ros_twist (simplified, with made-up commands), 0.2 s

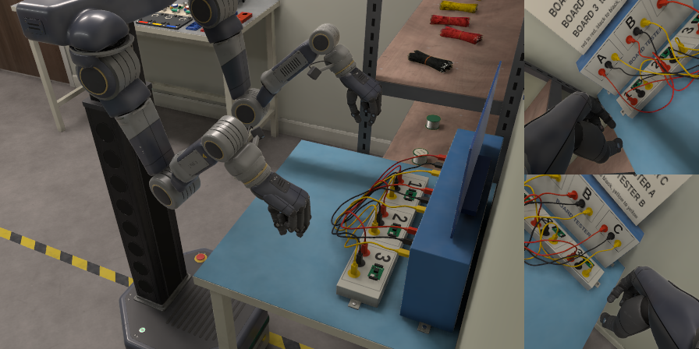R 509 -242 165, 6 -6 -100, 98 17 5, 9, tips 15 30 124, 15 64 126, 7 44 74, -10 41 66, -21 39 60. L 507 227 165, 6 9 -99, -98 17 -5, 8, tips 14 -30 124, 15 -63 125, 7 -44 74, -10 -40 66, -21 -39 60. Base. Camera 850 -964 896, -39 70 -59, 89 45 -5

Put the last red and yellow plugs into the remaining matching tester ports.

right_twist: {linear: {x: -0.061, y: -0.042, z: 0.001}, angular: {x: 0.18, y: 0.16, z: -0.45}}
right_gripper: {position: 0.009}
right_thumb: {thumb_x: 0.000, thumb_y: 0.000, thumb_z: 0.000}
right_index: {index_x: 0.000, index_y: 0.000, index_z: 0.000}
right_middle: {middle_x: 0.000, middle_y: 0.000, middle_z: 0.000}
right_ring: {ring_x: 0.000, ring_y: 0.000, ring_z: 0.000}
right_little: {little_x: 0.000, little_y: 0.000, little_z: 0.000}
left_twist: {linear: {x: -0.061, y: 0.039, z: 0.001}, angular: {x: -0.29, y: 0.16, z: 0.46}}
left_gripper: {position: 0.008}
left_thumb: {thumb_x: 0.000, thumb_y: 0.000, thumb_z: 0.000}
left_index: {index_x: 0.000, index_y: 0.000, index_z: 0.000}
left_middle: {middle_x: 0.000, middle_y: 0.000, middle_z: 0.000}
left_ring: {ring_x: 0.000, ring_y: 0.000, ring_z: 0.000}
left_little: {little_x: 0.000, little_y: 0.000, little_z: 0.000}
cmd_vel: {linear: {x: 0.000, y: 0.000}, angular: {z: 0.00}}
